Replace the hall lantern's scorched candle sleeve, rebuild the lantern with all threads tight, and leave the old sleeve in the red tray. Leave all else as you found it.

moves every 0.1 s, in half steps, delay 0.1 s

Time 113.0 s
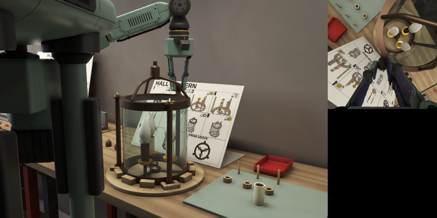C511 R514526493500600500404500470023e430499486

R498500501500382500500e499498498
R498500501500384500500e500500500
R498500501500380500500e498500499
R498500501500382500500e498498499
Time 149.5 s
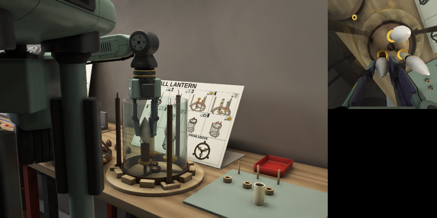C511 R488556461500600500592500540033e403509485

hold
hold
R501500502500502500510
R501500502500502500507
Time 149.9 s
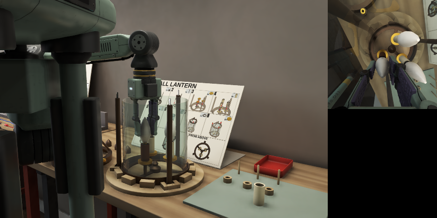C511 R488556461500600500585500552033e402509485

hold
hold
R499500498502508499500
R500500500500546500500
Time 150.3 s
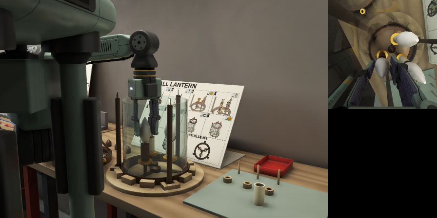C511 R489556461500600500586500552040e403509485

R500500500500588500500e525560536
R501500502500612500500e524554533
R501502502500618500500e515530516
R500500500501616502500e508508506
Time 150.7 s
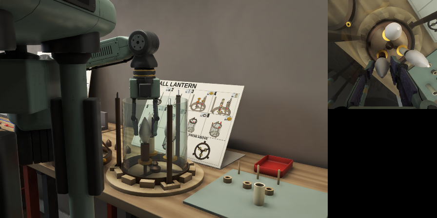C511 R489556461501600500600499502040e406518490

R500500500500616500500e502502501
R500500500500616500500e497494497
R500500500500618500500e497494497
R500500500502618499500e502504501
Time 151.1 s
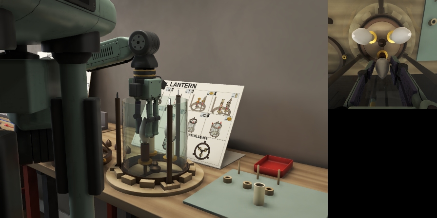C511 R489556461500600500569500427040e406518491

R500500500500618500500e500500500
R500500500500616500500e499498498
R500500500500616500500e499496498
R500500500500618500500e500500500
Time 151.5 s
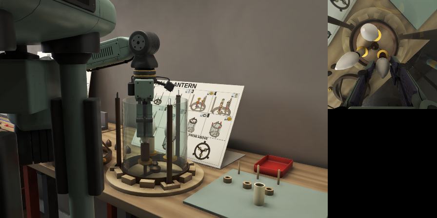C511 R489556461500600500492500400040e406518491

R500500500500616500500e503506503
R500500500500618500500e500500500
R500500500500616500500e499498498
R500500500500616500500e499496498
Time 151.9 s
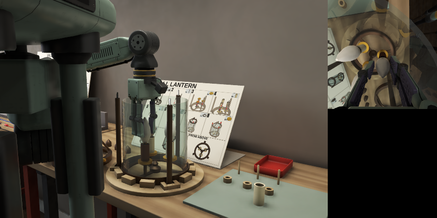C511 R489556461500600500420500440040e407519491

R500500500500616500500e500500500
R500500500500616500500e503506503
R500500500500616500500e500500500
R500500500500618500500e499496498
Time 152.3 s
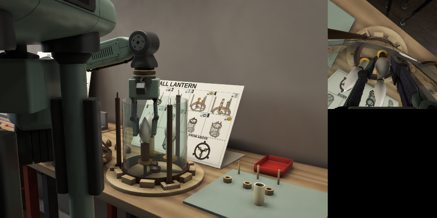C511 R489556461500600500402500518040e407519491

R500500500500618500500e497494497
R499500498500618500500e500500500
R500500500502608499500e506510505
R500500500502570499500
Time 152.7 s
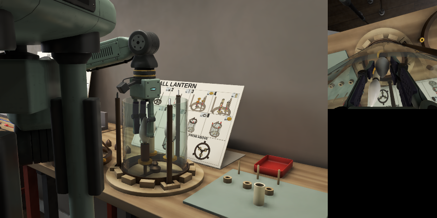C511 R489556461500600500448500586040e406518491

R500500500500528500500
hold
hold
R500500500501498502489
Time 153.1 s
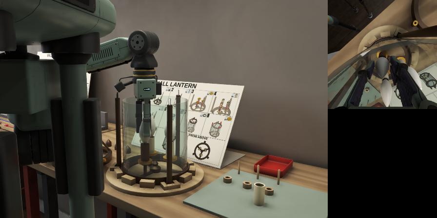C511 R489555461501600500478500598040e407521492

hold
R500500500500500500500
hold
hold
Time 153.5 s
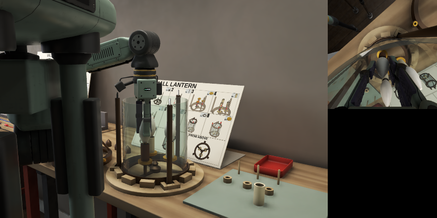C511 R489555461500600500477500597034e408520492

R498500501500500500495
R498500501500492500500
R498500501500454500500
R498500501500410500500e473442466
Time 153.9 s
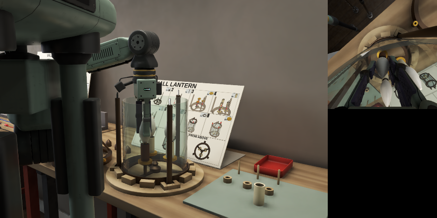C511 R489555461500600500476500597033e407520492

R500500500500388500500
R500500500500384500500e481456472
R500500500500382500500e493486492
R500500500500382500500e498496499
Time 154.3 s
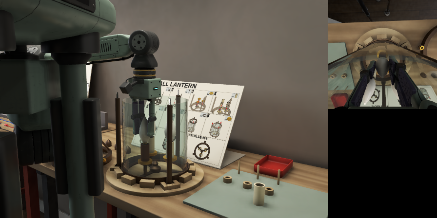C511 R489555461500600501418500558033e403509485

R500500500500384500500e499502502
R500500500499380498500e498500499
R500500500499382498500e499506502
R499500498500382500500e498502501
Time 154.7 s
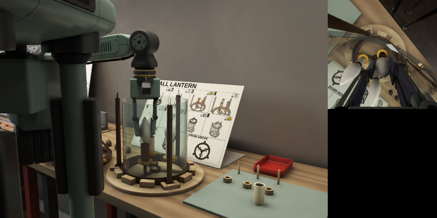C511 R488555461500600500402500478033e403509485

R500500500499384498500e498504501
R500500500499384498500e497498497
R502500499500382500500e501502502
R502500499500382500500e499498498
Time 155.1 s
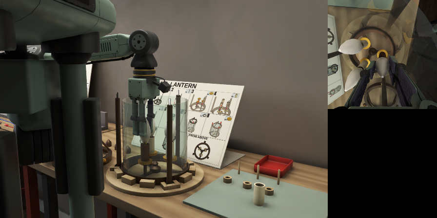C511 R488555461500600500451500413033e402509485

R502500499502384499500e501502502
R502500499502382499500e501500502
R502500499500380500500e498500501
R502500499502382499500e498496499
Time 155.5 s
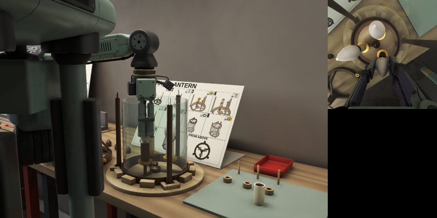C511 R488555461500600500532500405033e403509485

R502500501502384499500e501502502
R501500502500384500500e498498499
R501500502500382500500e500500500
R501500502502382499500e500500500
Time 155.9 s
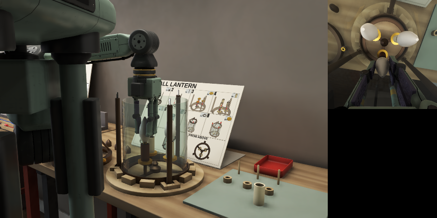C511 R488555461500600500592500461033e403509485

R501500502502382499500e500500500
R501500502500392500500e497494497
R501500502500430500500e497494497
R501500502502472499500
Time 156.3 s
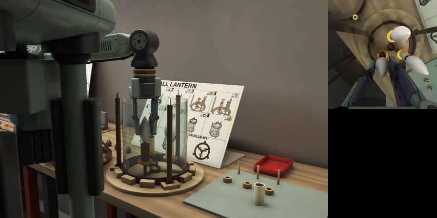C511 R488555461500600500591500541033e402509485

hold
hold
R501500502500502500510
R501500502500502500507
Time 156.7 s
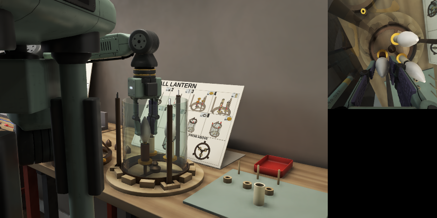C511 R488555461500600500585500552033e402508484

hold
R500500500502500499500
R500500500502508499500
R500500500500546500500
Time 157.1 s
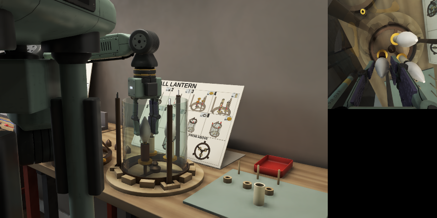C511 R489555461500600500586500552040e402508484

R500500500500590500500e524560539
R500500500500612500500
R500502500500616500500e514534519
R500502500501616502500e505504503
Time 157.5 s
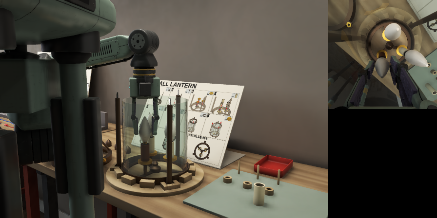C511 R489555461501600500600499502040e406518490

R500500500501616502500e499494498
R501500502500618500500e502500499
R501500502500618500500e497494497
R500500500500614500500e500498500
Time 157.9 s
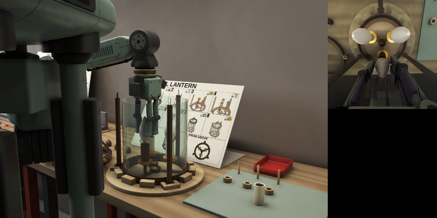C511 R489555461500600500568500426040e407518491

R499500498500618500500e502502501
R500500500500616500500e501504502
R500500500500618500500e500502500
R500500500500618500500e497494497
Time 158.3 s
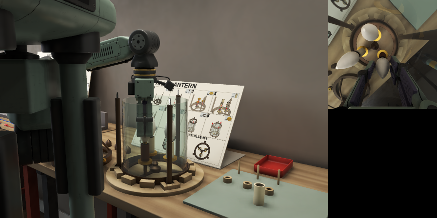C511 R489555461500600500492500400040e407518491

R500500500500618500500e500500500
R500500500500616500500e503506503
R500500500500616500500e501504502
R500500500500618500500e496492495
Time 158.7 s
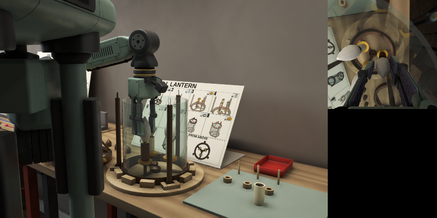C511 R489555461500600500421500439040e407519491

R500500500500616500500e497494497
R500500500500616500500e502504501
R500500500500618500500e504508505
R499500498500616500500e502502501
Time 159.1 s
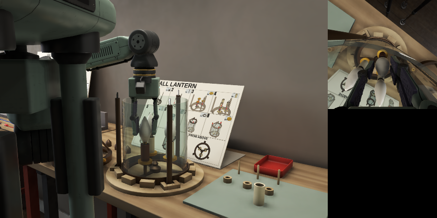C511 R489555461500600500402500519040e407518491

R499500498500610500500e496488493
R500500500500570500500e493486492
R500500500500526500500
R500500500
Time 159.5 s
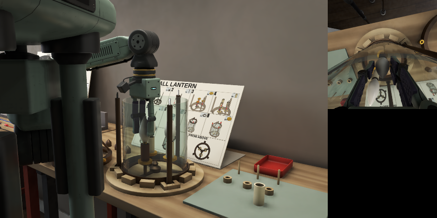C511 R489555461500600500438500579040e406517490

hold
R500500500500500500489
hold
hold
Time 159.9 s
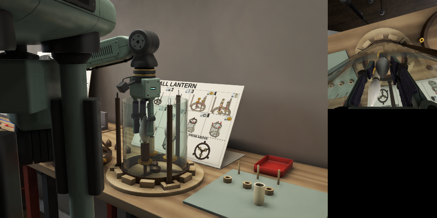C511 R489555461500600500440500580039e406517490

hold
hold
R500500500500500500495
R500500500500492500500
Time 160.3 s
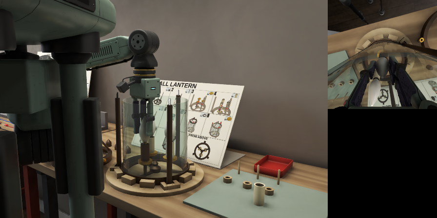C511 R489555461500600500440500580033e406517490

R500498500500452500500
R500498500500410500500
R500498500500388500500e481452470
R500498500500382500500e491474482
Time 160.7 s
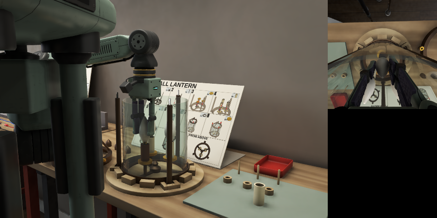C511 R489555461500600500418500557033e404512487

R500498500500384500500e499498498
R500498500500382500500e499498498
R500498500500382500500e501500502
R500498500500382500500e500498500
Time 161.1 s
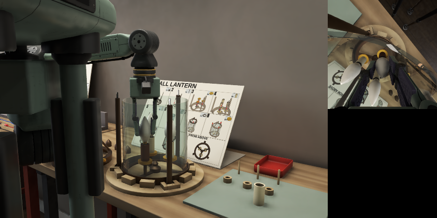C511 R488555461500600500402500478033e403509485

R500498500500382500500e501502502
R500498500500382500500e501506504
R500498500500384500500e501504502
R500498500500384500500e496492495
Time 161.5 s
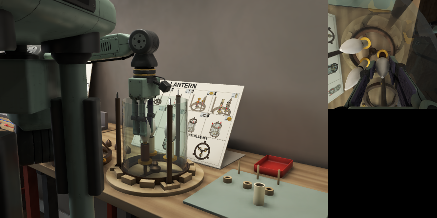C511 R488555461500600500452500412033e403509485

R500498500500382500500e497494497
R500498500500384500500e499498498
R500498500500382500500e501502502
R500498500502382499500e501506504
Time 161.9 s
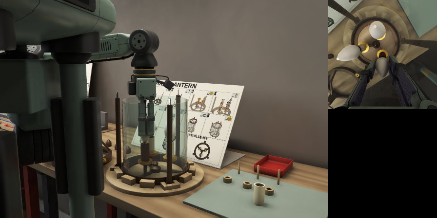C511 R488555461500600500533500405033e402509485

R500498500502384499500e501502502
R500498500500384500500e501504502
R500498500500384500500e499496498
R500498500500382500500e498492494
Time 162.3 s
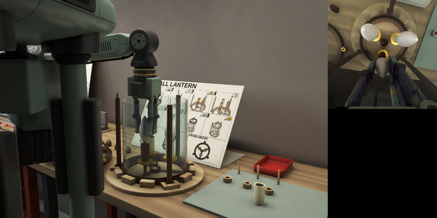C511 R488555461500600500592500460033e403509485

R500500500500384500500e499494496
R500500500500392500500e499494496
R500498500500428500500e501504504
R500498500500470500500e505512509
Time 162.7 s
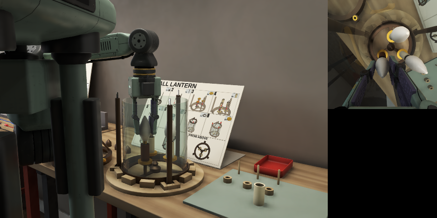C511 R488555461500600500592500540033e402508484

R500496500
R500496500
hold
hold
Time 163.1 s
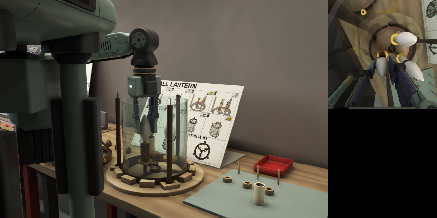C511 R488554461500600500586500552033e403509485

hold
R500482500
R500460500
R500428500e507476490
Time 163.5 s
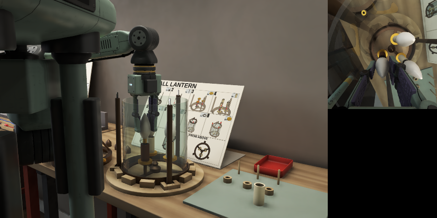C511 R488551461500600500586500552033e403509485

R500408500e513468488
R500392500e518460482
R499392498e521456479
R501408498500498500500e519460480
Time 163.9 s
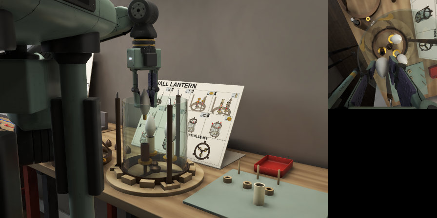C511 R488532461500600500586500552033e405502482

R510434497500494500500e522464483
R538456493500482500500e543466490
R569472488501468502500e579478508
R603484480500456500500e619492523
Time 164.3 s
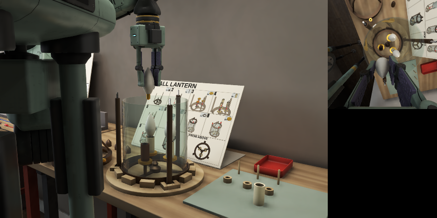C511 R493519460500600500581500559033e410495479

R620494477500454500500e636504525
R622510475501462498500e629506512
R617528474501470498500e616508504
R604556478501482498500e590516503
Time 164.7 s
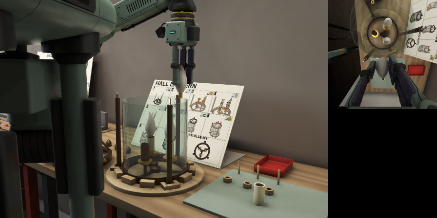C511 R517519455499600500560500580033e437494482

R590582480e570520503
R584598480e558518500
R583604478e555514496
R581608478e556510492
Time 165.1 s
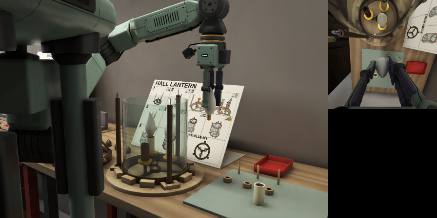C511 R536535450499600500556500583033e454497482

R577608479e555510488
R574610481e556510484
R569606480e557512481
R558590483e551510481
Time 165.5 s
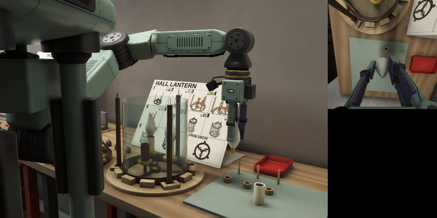C511 R552558446499600500556500583033e467499479

R544570487499498496500e539506482
R527546494e524504489
R516528497e513504494
R506512500
